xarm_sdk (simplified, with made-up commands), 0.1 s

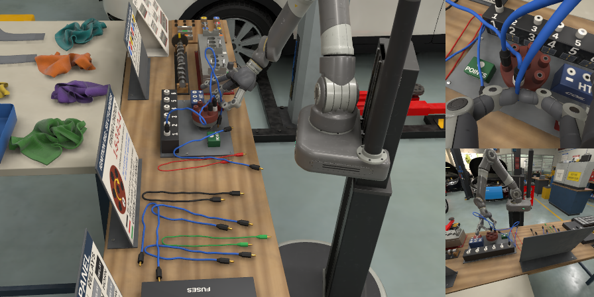R 459 -203 95, 58 40 -71, 57 -82 0, 0, tips 0 -13 158, 30 112 167, 0 7 160, -30 111 168. Base. Camera 198 1501 1171, 11 -79 -60, -99 -17 3
arm.set_servo_cartesian([458.6, -203.2, 94.9, 179.9, -45.0, 34.8])
arm.set_gripper_position(0)
arm.move_thumb(0.0, -13.4, 157.7)
arm.move_index(30.3, 112.4, 166.6)
arm.move_middle(0.0, 6.9, 159.6)
arm.move_ring(-30.3, 111.1, 168.1)
base.move(0.0, 0.0, 0.0)

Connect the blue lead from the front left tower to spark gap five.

arm.set_servo_cartesian([445.7, -208.4, 99.5, 179.8, -45.0, 34.8])
arm.move_thumb(0.0, 1.6, 148.3)
arm.move_index(30.3, 104.2, 171.6)
arm.move_middle(0.0, -17.0, 142.6)
arm.move_ring(-30.3, 105.7, 170.9)
